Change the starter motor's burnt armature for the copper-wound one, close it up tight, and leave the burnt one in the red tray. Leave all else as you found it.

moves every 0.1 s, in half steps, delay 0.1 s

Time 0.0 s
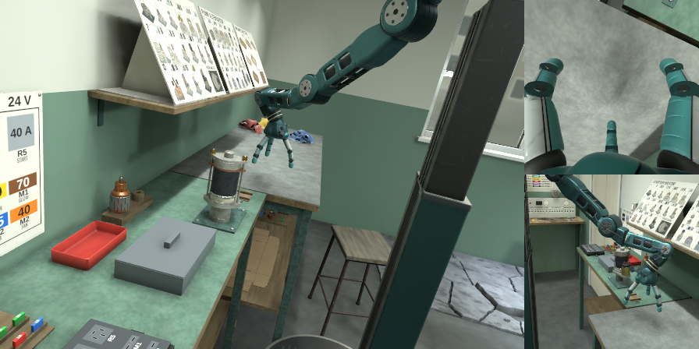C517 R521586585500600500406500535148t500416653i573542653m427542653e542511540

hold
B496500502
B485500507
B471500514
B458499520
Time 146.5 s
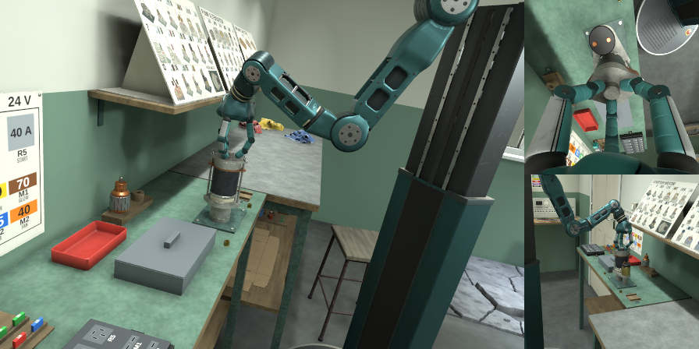C517 R485559484500600500558500418026t500480653i520511653m481511652e555528464

Rt500501500i499499500m501499500
Rt500512494i484491492m515492492
Rt500524487i470483482m527484481
Rt500527484i469482478m531482476
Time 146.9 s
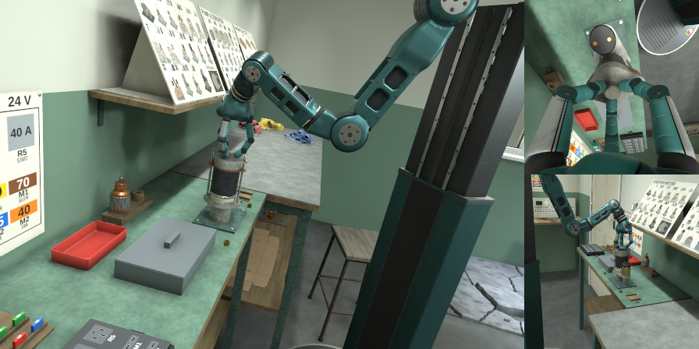C517 R484559483500600500558500418021t500482652i517510651m485509652e555528464

Ri471483480
R502494501i471483479
R502484501t500527484i469482477m532482475
R502468501t500529482i467481475m533481473
R501456503
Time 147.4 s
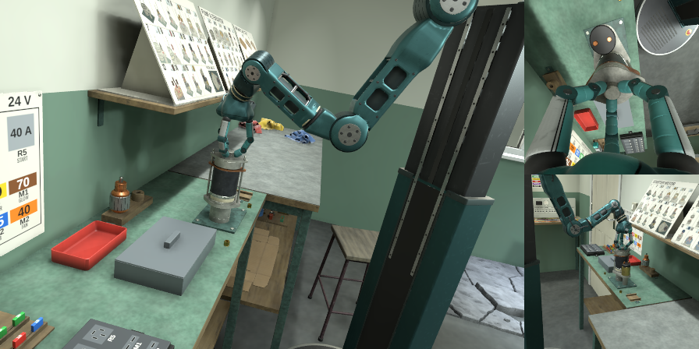C517 R484558483500600500558500418019t500483652i517510651m485508651e554528464

R503452512
R505454528
R505470554500498500500
R504492576500496500500
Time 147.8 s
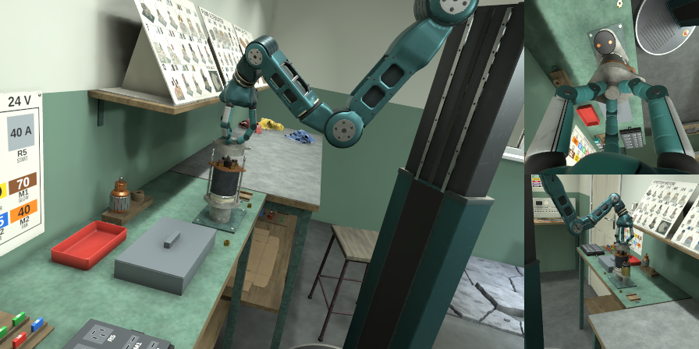C517 R485548488500600500558500418019t500483651i517510651m486508651e550526467

R503516589
R503538590500496500500
R500554585500496500500
R499564578502496501500
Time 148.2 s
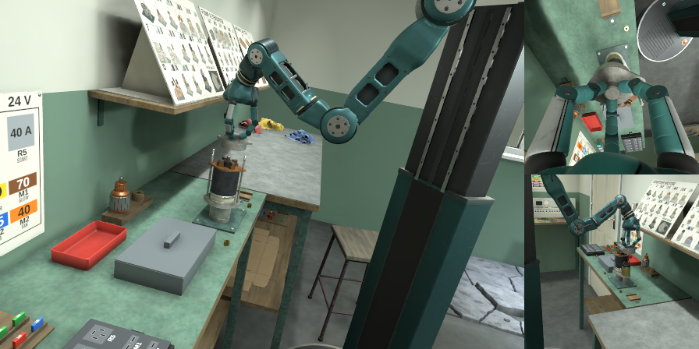C517 R486551504500600500560500420019t500483651i517510651m486508651e551526473

R492574569502494501500
R486582559501492503500
R478588547501490503500
R472590534502488501500
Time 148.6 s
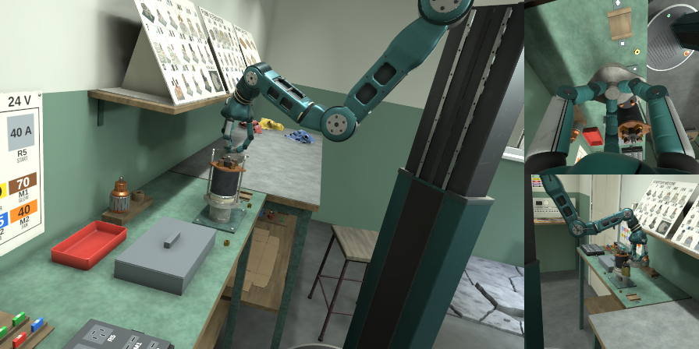C517 R484569521500600500564500423019t500483651i517510651m486508651e552525479

R470592524502486501500
R470592520501484503500
R476588516501484503500
R482580512501484503500
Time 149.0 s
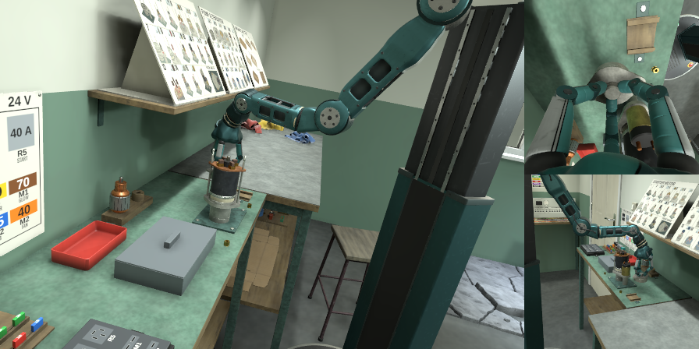C517 R478587526501600500571499429019t500483651i517510651m486508651e548522483

R489562506501488503500
R495544502
R497526501502496501500
R498512499500498500500
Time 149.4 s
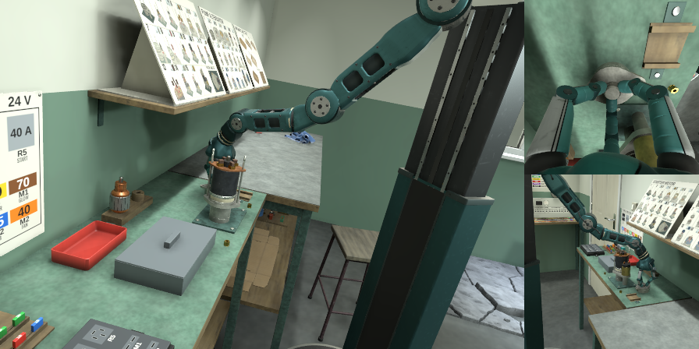C517 R476602528500600500576500435019t500483651i517510651m486508651e542516488

hold
hold
Rt500522487i473485482m526484481
R501500498t500508496i490494495m510494495
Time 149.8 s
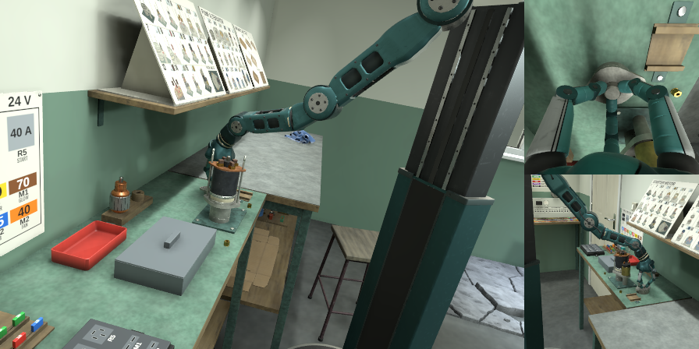C517 R475602528500600500577500436019t500483651i517510651m485508651e541516488

Rt500499500i500500501m499500500
Rt500499500i501501500
Rt500499500i501501500m499501500
R501500498t500498499i501501499m499501499
R499492497t500494500i505503500m494503500
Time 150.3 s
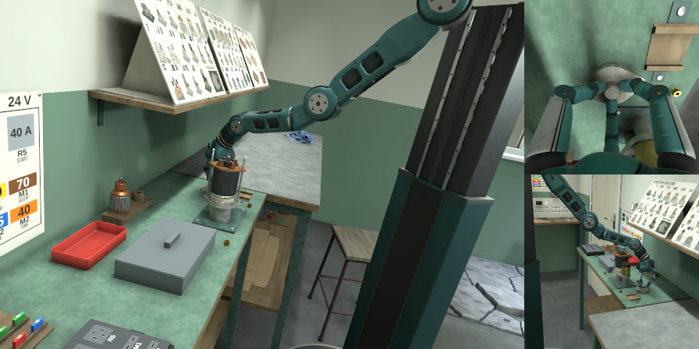C517 R476602528500600500577500436024t500480652i519511651m483510652e541516488

R499480497t500486500i511506500m488507500
R498456495499500502500t500482501i515509501m485509501
R499436487498500504500t500481501i517510501m483510501
R500418474499500506500t500483501i517510501m483510501
